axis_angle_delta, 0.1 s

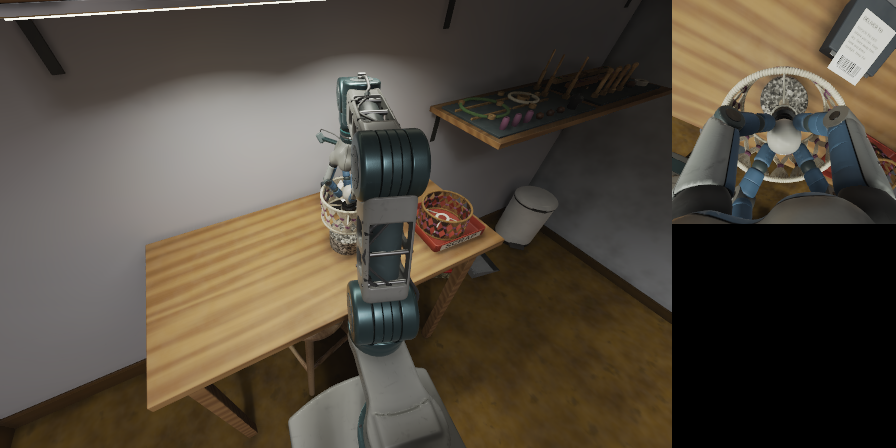R 590 -87 217, 0 0 -100, -12 -99 0, 38, tips 0 -28 156, 29 0 157, 0 29 157, -29 0 157. Base. Head -18 45. Camera 17 138 699, 67 -22 -71, -31 -95 0

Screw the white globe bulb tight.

position: 0.0 0.0 0.0; rotation: 0.00 0.00 -1.00 27.0; gripper: 2.3; thumb: 0.0 1.8 -0.7; index: -2.6 0.0 -1.3; middle: 0.0 -2.7 -1.4; ring: 2.7 0.0 -1.4
